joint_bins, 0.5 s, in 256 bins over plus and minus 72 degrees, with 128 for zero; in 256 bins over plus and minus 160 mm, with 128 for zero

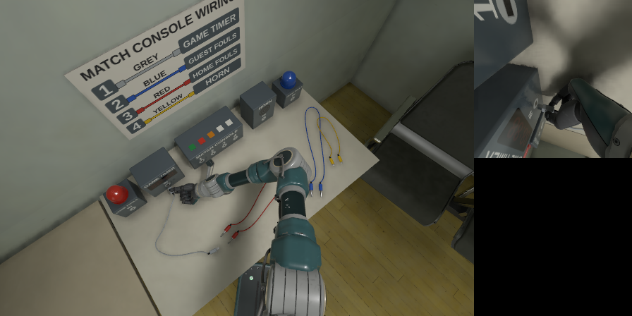R joints -6 66 -34 85 -163 1 48, 500 -431 47, 99 16 -3, -3 1 -100, 3, tips 16 33 124, 16 57 126, 7 45 65, -10 42 58, -22 41 52. Torso joints 770. Base. Camera 155 -218 1042, 9 -37 -92, -99 -14 -4

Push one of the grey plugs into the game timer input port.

130 129 125 127 129 127 128 0 128 128 128 128 128 128 128 128 128 128 128 128 128 128 128 128 128 128 128
